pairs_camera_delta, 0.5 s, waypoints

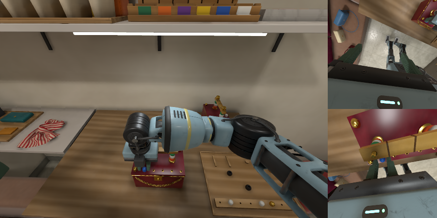R -76 222 497, 0 80 60, 100 2 -2, 24. L -326 103 201, 0 80 60, 99 -7 9, 110. Base. Head -7 37. Camera 1409, 0 -80 -60

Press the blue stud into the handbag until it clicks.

R: position x=+0 y=-3 z=-2 rotation rx=+0.1 ry=+0.2 rz=+0.4 grip=-24 | L: position x=+0 y=+0 z=+0 rotation rx=+0.0 ry=-0.1 rz=+0.0 | base forward=-1 left=+0 turn_left=+0.0 | head pan=-1.0 tilt=+0.3
